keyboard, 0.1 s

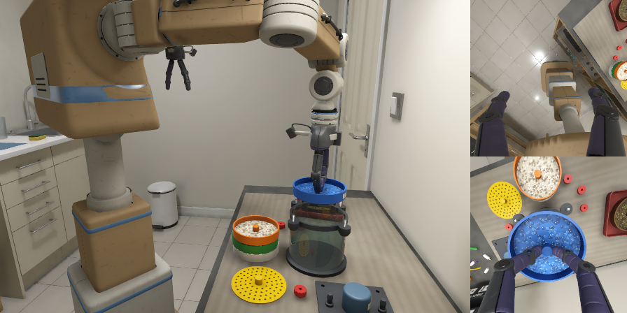R 202 251 673, 0 100 1, 48 -1 88, 12, tips 0 -17 146, 0 12 146. L -215 23 1124, 0 100 0, 65 0 -76, 126, tips 0 75 146, 0 -74 147. Base. Camera 467, 0 25 97, 100 2 0

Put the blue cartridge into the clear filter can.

R> f5 s1 q4 x12
